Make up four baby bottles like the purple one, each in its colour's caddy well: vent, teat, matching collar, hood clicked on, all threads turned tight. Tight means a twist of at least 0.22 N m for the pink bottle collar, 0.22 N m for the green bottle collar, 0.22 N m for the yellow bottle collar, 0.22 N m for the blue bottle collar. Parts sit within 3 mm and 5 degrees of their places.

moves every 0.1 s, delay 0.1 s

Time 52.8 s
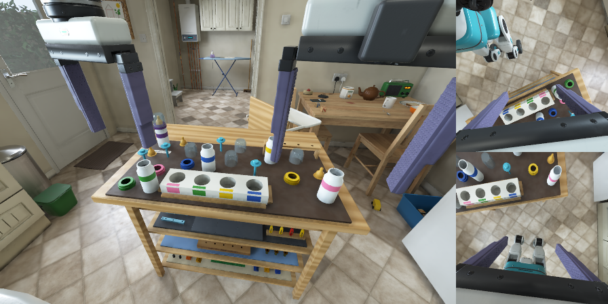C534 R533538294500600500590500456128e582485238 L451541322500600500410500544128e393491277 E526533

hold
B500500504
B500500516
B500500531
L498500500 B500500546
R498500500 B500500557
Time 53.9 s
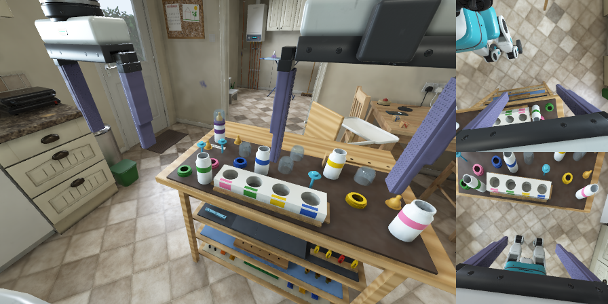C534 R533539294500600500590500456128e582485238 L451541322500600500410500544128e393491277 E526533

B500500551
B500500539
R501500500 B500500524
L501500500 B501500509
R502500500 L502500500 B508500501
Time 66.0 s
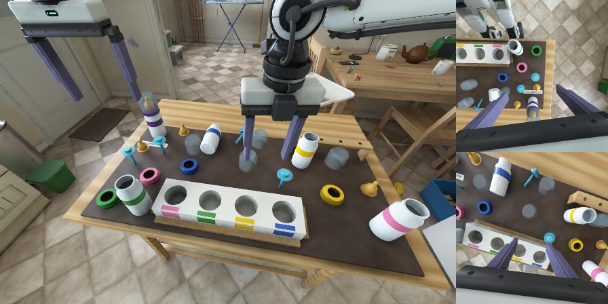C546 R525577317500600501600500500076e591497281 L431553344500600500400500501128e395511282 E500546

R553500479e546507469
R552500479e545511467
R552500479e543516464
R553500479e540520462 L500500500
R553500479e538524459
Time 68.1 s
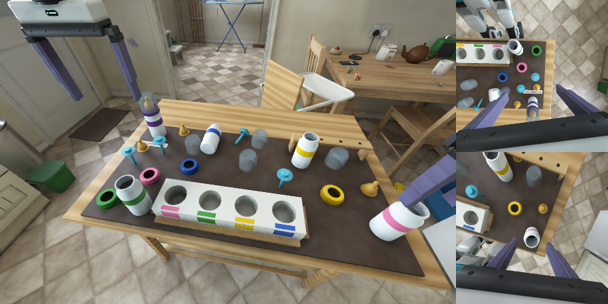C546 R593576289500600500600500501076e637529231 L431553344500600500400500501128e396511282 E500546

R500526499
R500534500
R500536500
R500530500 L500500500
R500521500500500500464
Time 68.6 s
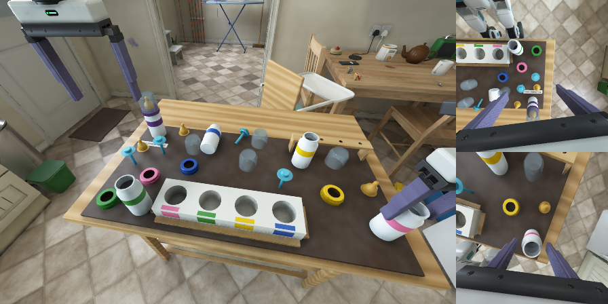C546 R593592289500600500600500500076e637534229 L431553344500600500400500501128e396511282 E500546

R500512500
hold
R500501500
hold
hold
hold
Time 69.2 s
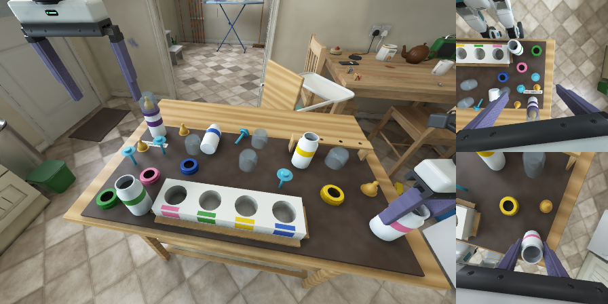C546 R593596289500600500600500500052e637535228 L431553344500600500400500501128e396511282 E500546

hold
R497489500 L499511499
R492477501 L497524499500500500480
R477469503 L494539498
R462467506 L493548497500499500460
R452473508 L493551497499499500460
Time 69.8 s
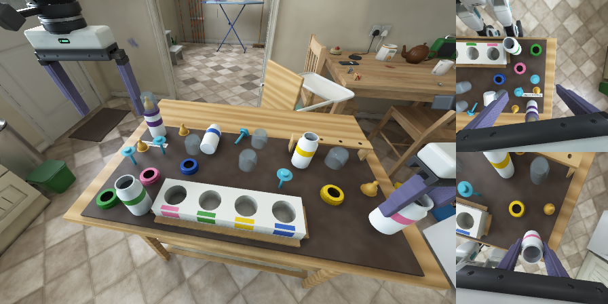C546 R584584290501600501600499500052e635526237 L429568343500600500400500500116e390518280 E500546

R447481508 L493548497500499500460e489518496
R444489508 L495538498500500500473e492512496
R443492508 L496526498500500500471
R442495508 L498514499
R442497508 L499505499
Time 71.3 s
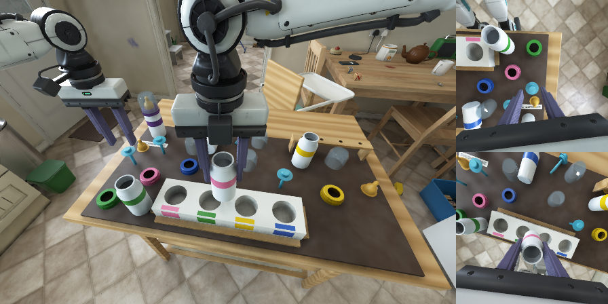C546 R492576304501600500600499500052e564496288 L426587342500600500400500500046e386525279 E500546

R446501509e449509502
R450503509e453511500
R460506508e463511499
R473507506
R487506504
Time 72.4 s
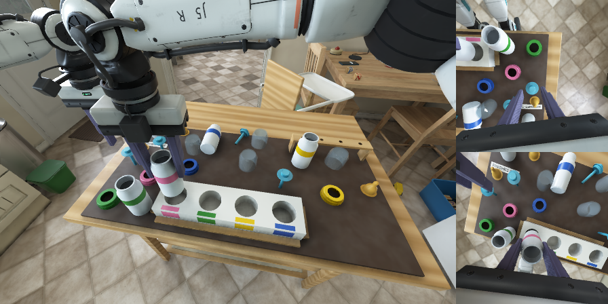C546 R467579308500600501600500500052e539504289 L426587342500600500400500500046e386526279 E500546

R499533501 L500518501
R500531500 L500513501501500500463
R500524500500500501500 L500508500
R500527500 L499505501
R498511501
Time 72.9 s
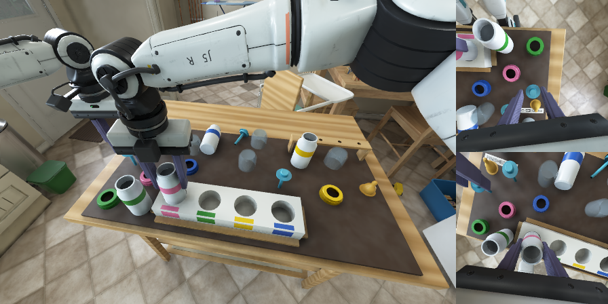C546 R467594308499600500600501500051e538510292 L426594342500600500400500500046e385528278 E500546

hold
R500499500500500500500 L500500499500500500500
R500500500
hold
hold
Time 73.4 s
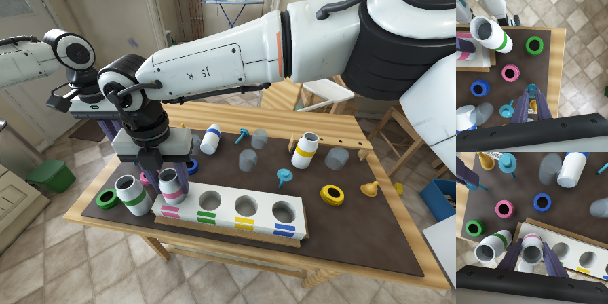C546 R467596308500600500600500500052e538510292 L426594342500600500400500500017e385528278 E500546

R500500500500500500515
hold
hold
hold
R500498500
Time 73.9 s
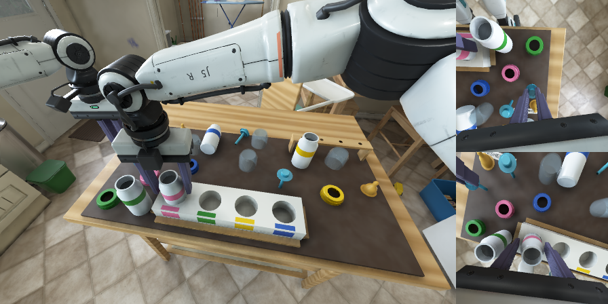C546 R467596308500600500600500500067e538510292 L426594342500600500400500500017e385528278 E500546

R500489500
R500477501
R500462501e502482492
R501452500e502478490 L501498500
R504448501e504478490 L502490498
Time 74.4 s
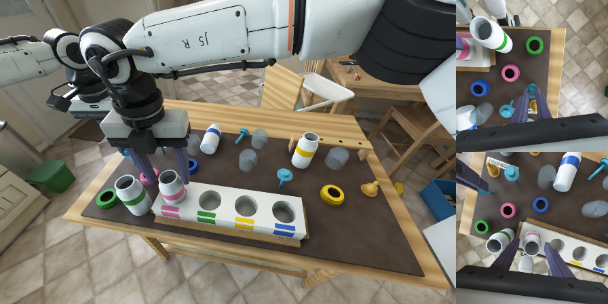C546 R467580308499600500600501500067e539503289 L426594342500600500400500500017e385528278 E500546

R510451503 L506480495
R525462508 L515471488
R539474514 L524466481
R547487517 L530466476e504481499
R549496517 L533469473
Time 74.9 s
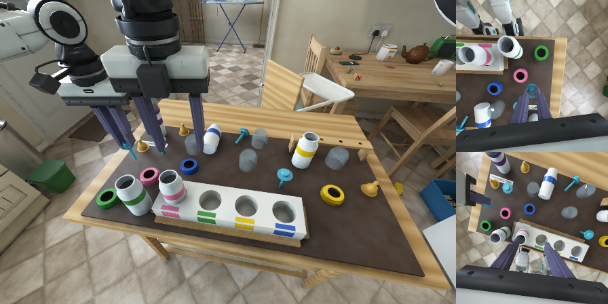C546 R480562313499600500600501500067e549496287 L434581335500600501400500500017e386524278 E500546

R550501518e541500501 L534472472
R550503518e540501499 L535475472
R548504517e537503498 L535476471
R544503516 L536477470
R535503512 L534479471
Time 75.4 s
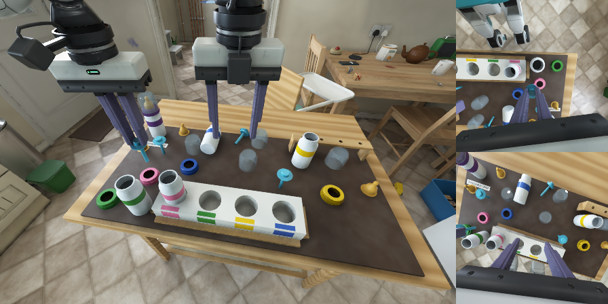C546 R506563322499600500600501500067e572496287 L453566320499600501400499500017e390515279 E500546

R525502509500501499500 L532482474
R513501505 L526489479
R505500502 L519496485499500499500
L510500492
hold
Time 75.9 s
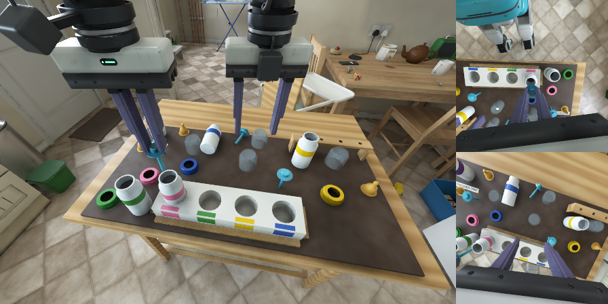C546 R516564325500600500600500499067e580498287 L466560308500600500400500500017e397508282 E500546

hold
L500501500
R500500500
hold
hold
L500510499
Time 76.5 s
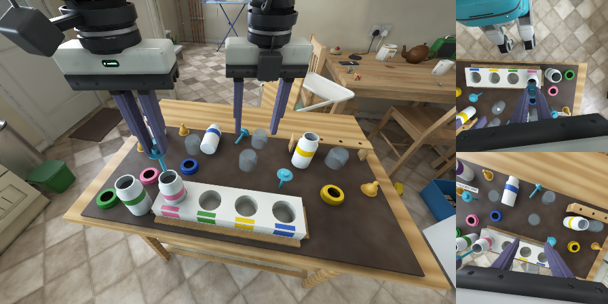C546 R516564325500600500600500499067e580498286 L467560308500600500400500500017e398508282 E500546

L501521498
L501530499e497509502
L500533500
L500531500
L500525500
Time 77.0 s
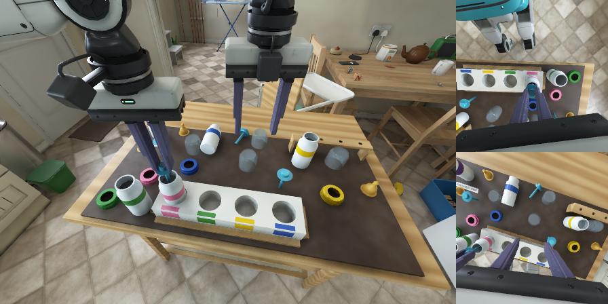C546 R516564325500600500600500499067e580498287 L467575307500600500400500500017e396514284 E500546

L500517500
L500510500
L500504500
hold
hold
L500500500500500501513
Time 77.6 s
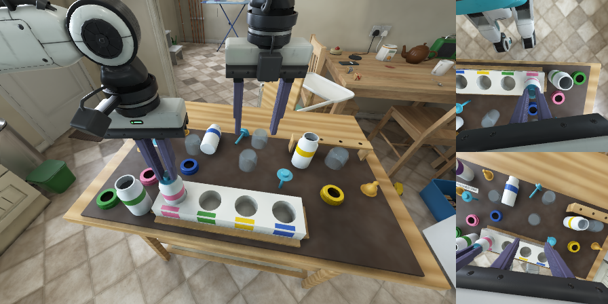C546 R516564325500600500600500499067e580498287 L467580307500600500400500500017e395517284 E500546

hold
L500500500500500500500
hold
L499494501
L497483504500501500500
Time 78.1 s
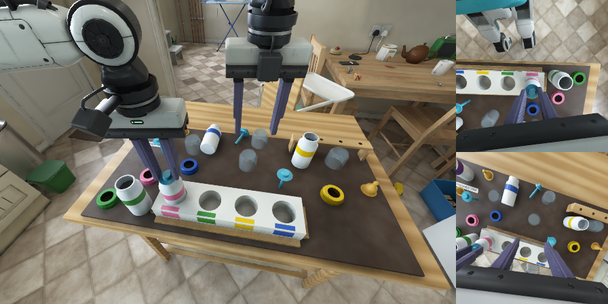C546 R516564325500600500600500499067e580498287 L467580307500600500400500500030e396517284 E500546

L489477515500503500500
L476479530500503500500
L467490541500503500500e493501495
L464504545500504500500e494506497
L463515546500504501503
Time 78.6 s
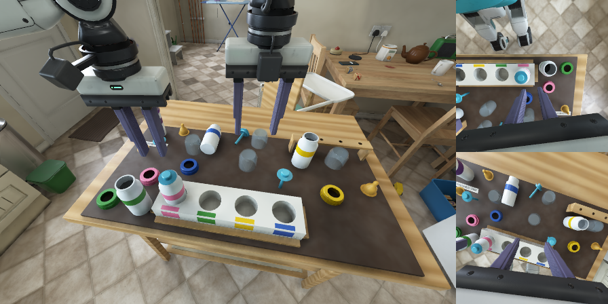C546 R516564325500600500600500499067e580498286 L456572322500600500400500505030e393516282 E500546

L463521546501504501500
L464524545501504501500
L465525545501503500500
L466526544501503500504
L468526541501504501500e513510512
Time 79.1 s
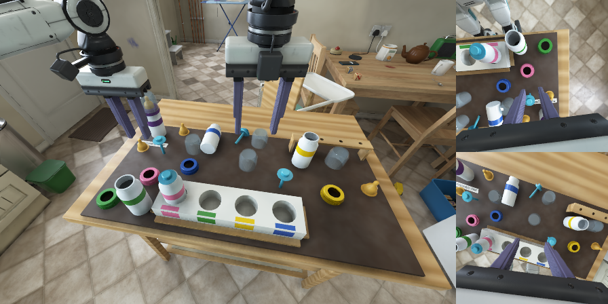C546 R516563325500600500600500499067e580498286 L437583346501600499401501511034e395524286 E500546

L474525534502504501500
L481521525502503501500
L489516515501502501500
L496508507501501501503
hold
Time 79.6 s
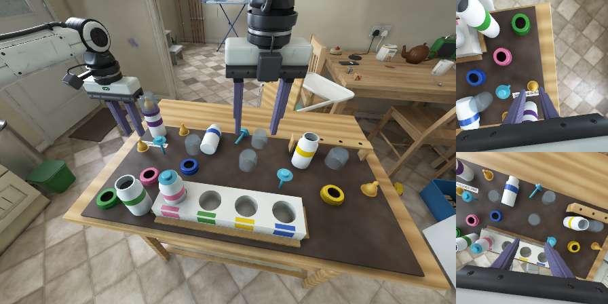C546 R516564325500600500600500499067e580498286 L426594360500600499401500517037e400529290 E500546

L500501500
hold
hold
hold
L501510501
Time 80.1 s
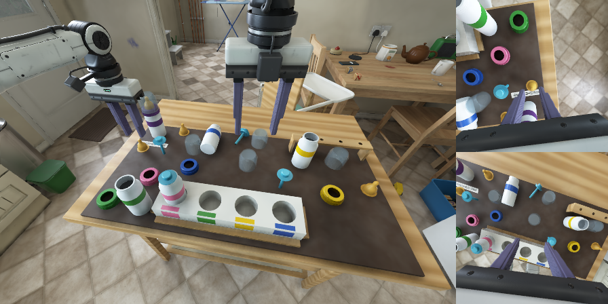C546 R516564325500600500600500499067e580498286 L426594360500600500401500517037e400529289 E500546

L501520501
L501521501
L500515501500500499463
L500509500
L500504500
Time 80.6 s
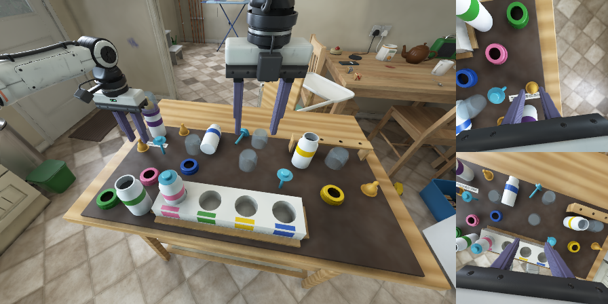C546 R516564325500600500600500499067e580498287 L426602360500600500401500517037e400533290 E500546

hold
hold
hold
hold
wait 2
L501489498
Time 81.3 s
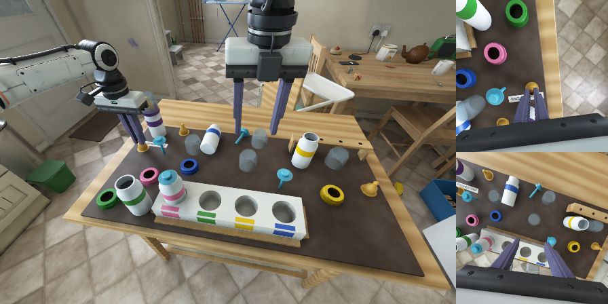C546 R516564325500600500600500499067e580498287 L426603360500600500401500517010e400533290 E500546

L504476495
L510464488e495480495
L517458479
L522460471
L526465466
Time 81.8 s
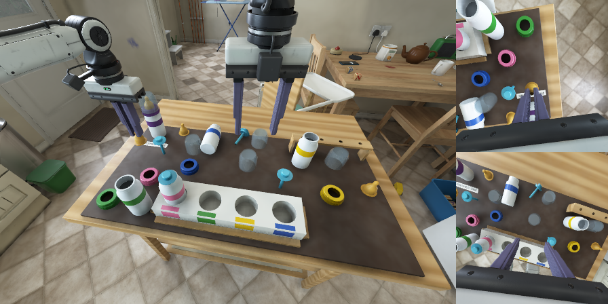C546 R516564325500600500600500499067e580498287 L432586354500600501401500517010e395524286 E500546

L529470463
L531474461
L532477460e498485494
L532479459
L533480459
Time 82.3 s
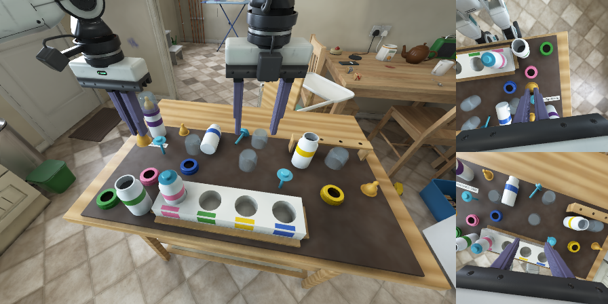C546 R516564325500600500600500499067e580498287 L446573335500600501401500517010e393518282 E500546

L533481459
L532482460
L530485462
L524492470e509488501
L518498479
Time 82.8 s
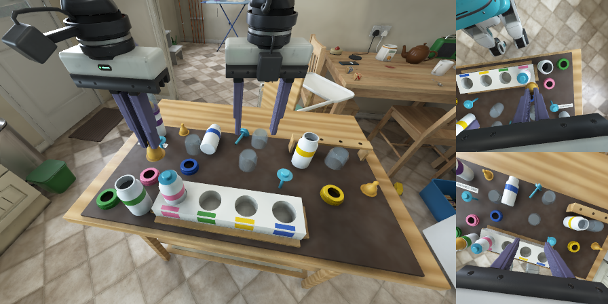C546 R516564325500600500600500499067e580498287 L464562312500600501401500517010e396510282 E500546

L510501488
hold
L501501500
hold
L500501500
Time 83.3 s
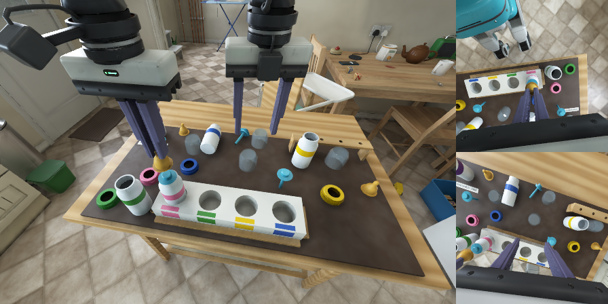C546 R516564325500600500600500499067e580498287 L467563307500600500401500517010e397509282 E500546

hold
hold
hold
L500508501
L499517501
L499521500500501501500
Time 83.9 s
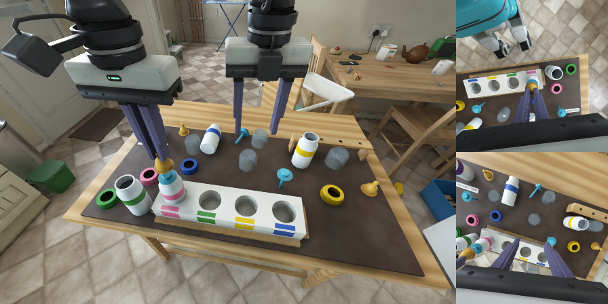C546 R516564325500600500600500499067e580498286 L467566308500600500401500517010e397511283 E500546

L500519500
L500514500500500500500
L500509500
L500504500
hold
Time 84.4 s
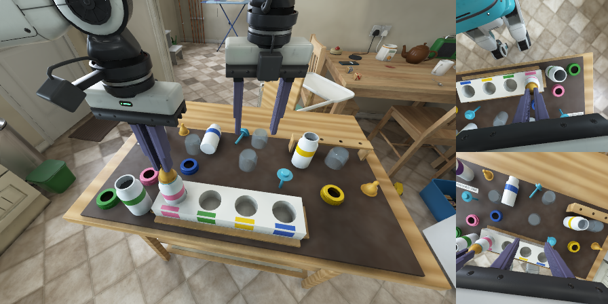C546 R516564325500600500600500499067e580498286 L467573307500600500401500517010e396514284 E500546

hold
hold
L500500500500500500518
hold
hold
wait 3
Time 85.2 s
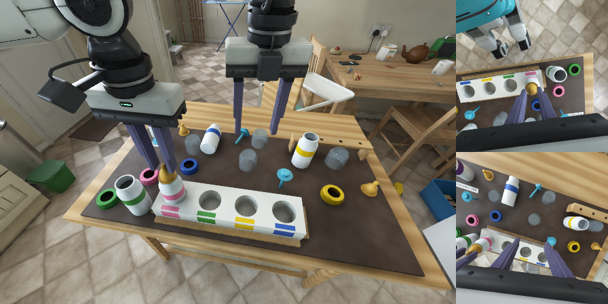C546 R516564325500600500600500499067e580498286 L467573307500600500401500517028e396514284 E500546

L500498500500499500500
L500489500500495500500
L499479501500491500507
L493470506500487500500
L485470512500484500514
L478494518500482500500e491497492
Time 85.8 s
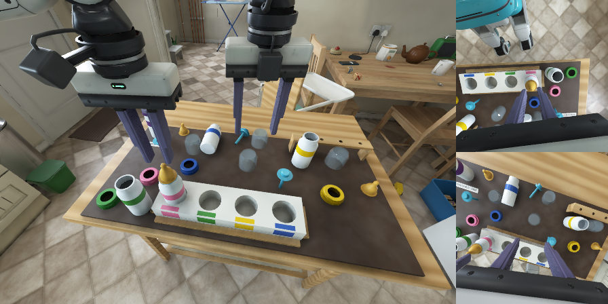C546 R516564325500600500600500499067e580498287 L465563309500600500400500502042e396509281 E500546

L474522521500482500506
L474539521500482501500
L477544519500482501507
L479544517500482500500
L480544517501482500507
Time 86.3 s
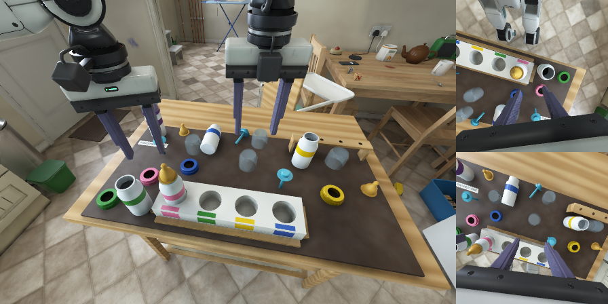C546 R516564325500600500600500499067e580498286 L452578320500600499405499468055e389518279 E500546

L481542516501482500500e492515497
L483539514500482500507
L486531511500484500500
L490522508501487500507
L495512505501493500500
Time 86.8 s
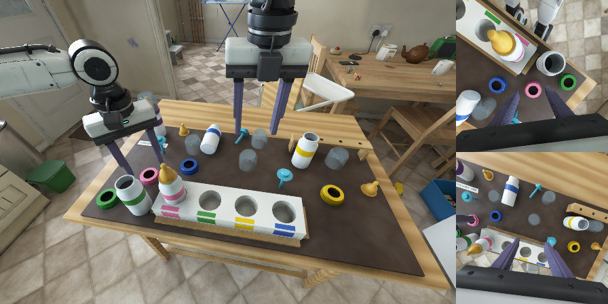C546 R516564325500600500600500499067e580498286 L444597327500600499419499441069e387525279 E500546

hold
hold
L500500500
L500500500500499500500
hold
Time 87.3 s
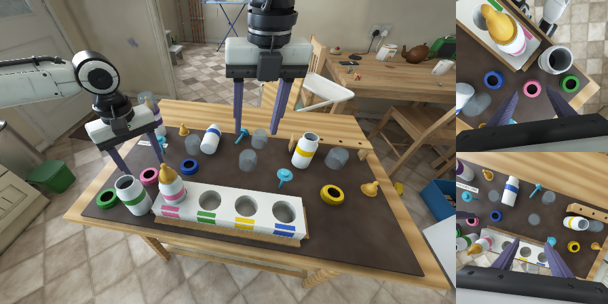C546 R516564325500600500600500499067e580498287 L442600328500600500423500436076e386526279 E500546

L500500500
hold
L500502500
L500511500
L500520500501500501500
L500522500
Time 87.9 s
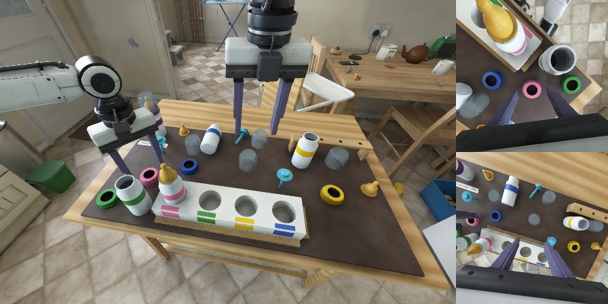C546 R516564325500600500600500499067e580498287 L442603328500600500424500435076e386527279 E500546

L500517500500501500464
L500510500
L500504500
hold
hold
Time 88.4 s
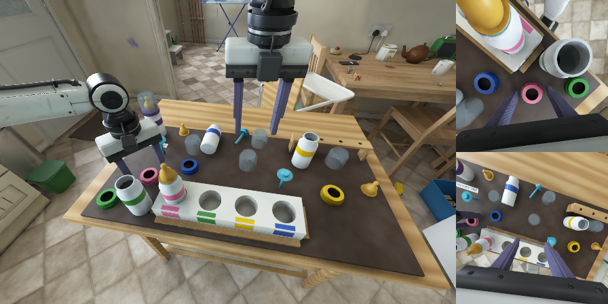C546 R516564325500600500600500499067e580498286 L442609328499600500423499436062e386530280 E500546

hold
hold
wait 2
R493505497501510506500 L500488499500495500500
R486510493502520512500 L502474498500490500500e500487498
R479515488501529517500 L507459495500487500500e501479497
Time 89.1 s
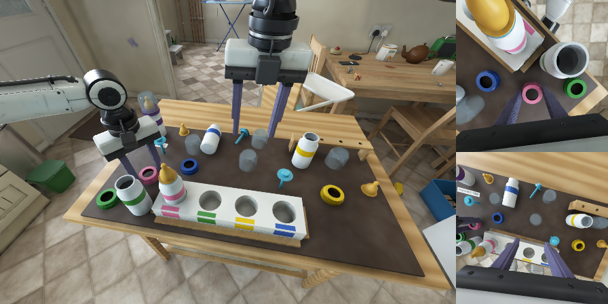C546 R513566324492600502598509485067e584499286 L443604328500600500428500431054e386528279 E500546

R473519485500535522503e528504490 L512450491500485500500
R471521483497538524500e528505490 L516446487500484500500
R470520483495537526500e525507491 L519447484499483500500
R470521483492535527500e521509493 L522450482499483500500
R471519484489533527500e515507495 L524454481499484500500
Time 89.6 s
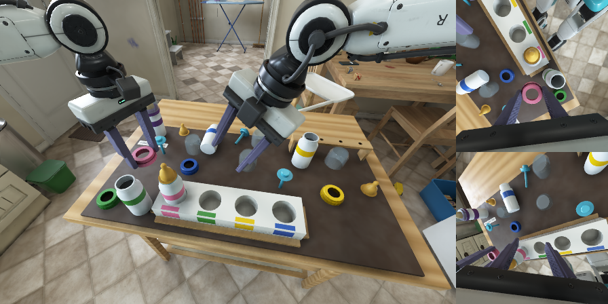C546 R497577315455588515555541427070e597502281 L451576320500600500452500412054e389514278 E500546

R476515486488527523500e508504498 L522463482500486500500
R481512489489520519500e503502499 L519472484500489500500
R483511490490517517500e501502501 L517477485499491500500
R484511489489516517503e507522507 L517486486499490500500
R483511488487516519500e517553513 L517503487500489500500
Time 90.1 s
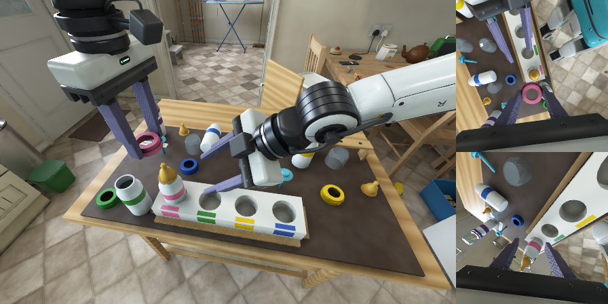C546 R487583310435573521511536407070e598503281 L461561312499600500471500404054e395506279 E500546

R483511489486517521500 L516517488500489500500
R484509492485518522504 L512522490499489499500
R485507493483517522500 L506524494500488499500
R490505496486512518500 L502520498500491499500
R496502498493506510500 L500511500500496500500
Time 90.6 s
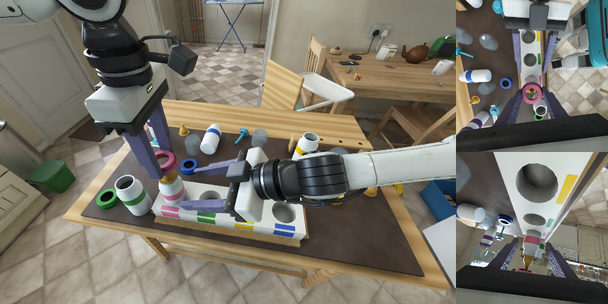C546 R478589304418551526472505404074e607539284 L467571307499600500492500400054e397506281 E500546

R499501499
L500500500500499500500
R500500500500500500503
R500500500
hold
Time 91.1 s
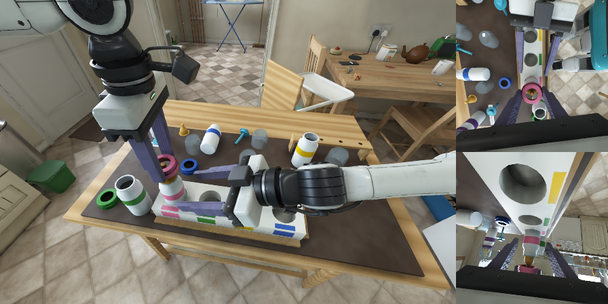C546 R478589304416547527469500405074e609548282 L467573307499600500495500400054e397507281 E500546

hold
hold
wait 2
R490505503 L500514500
R480510506499500500500e481509513 L500527501
R475513508e476511515 L499526501500500499500
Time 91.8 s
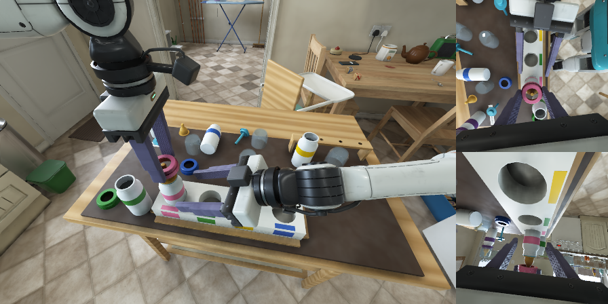C546 R475590305416547527469500405077e604550285 L467577307499600500495500400054e397509282 E500546

R476513508e478514512 L500516500
R482510506e482512508 L500508499
R488507504e488508505
R494504502e495505502
Re499503500
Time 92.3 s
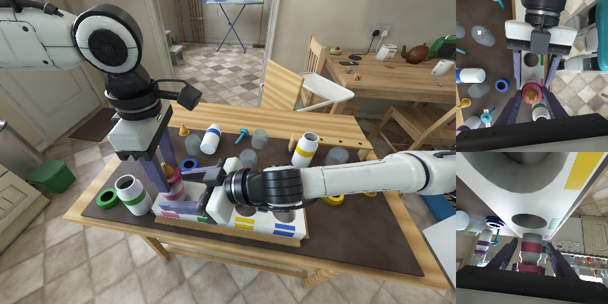C546 R465596308416547527469500405077e596554289 L467582308500600500495500400054e396511282 E500546

hold
hold
R500500500500500500472 L500503500500525500500
L500503500500549500500
L500503500500557500500e500508503
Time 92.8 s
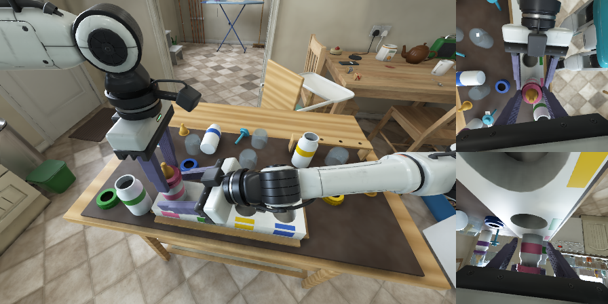C546 R465596308416547527469500405077e596555289 L467582308500600500481500402054e396512283 E500546

L500503499500558500500
L500503499500559500500
L500503500500559500500e498509502
R500500499500500500495 L500503500500558499500
L500503500500558499500
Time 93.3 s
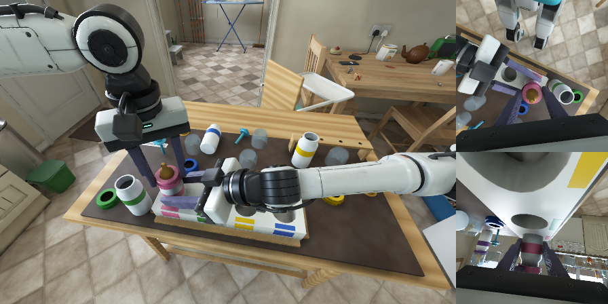C546 R465596308416547527469500405053e596555289 L467582307500600500404500471054e396516284 E500546

L500503500500558500500e499508502
R500500499500499501500 L500503500500559500500
L500503500499559500500
L499503500499558500500e498508501
L499503500499558499500
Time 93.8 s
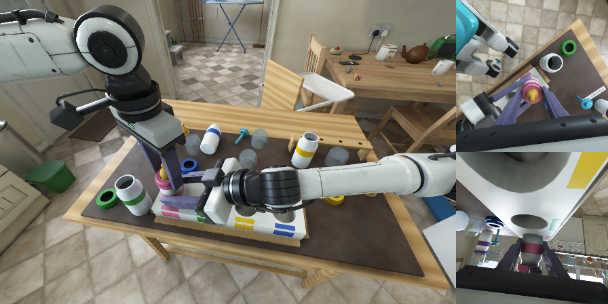C546 R465596308416547527469500405053e596555289 L467582308499600501429499571054e396521285 E500546

L499503500500559500500
L500503500500559500500e501507502
L500503500499558500500
L499503500499558500500
L499503500500558500500e500506501
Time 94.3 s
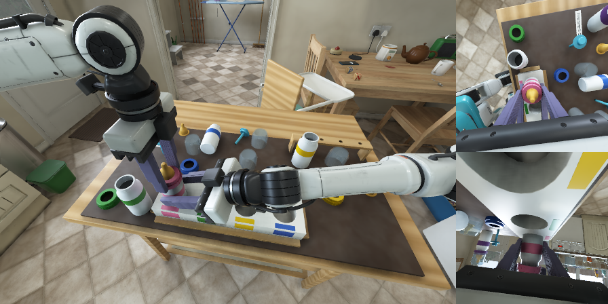C546 R465596308416547527469500405053e596555289 L467583308500600501530499595054e395524286 E500546

L499503500500558500500
L500503500500559500500
L499503500500559500500
L500503500500558500500e501505501
L500503500500558500500
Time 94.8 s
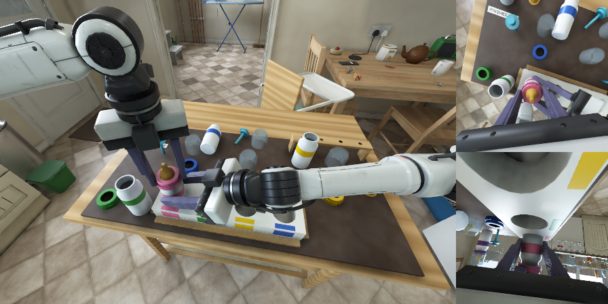C546 R465596308416547527469500405053e596556289 L467583308500600501598499518054e395528287 E500546

L500503500500558500500
L500503500500559500500e500506501
L500503500500555500512
L500503500500534500500
L500503500500513500500
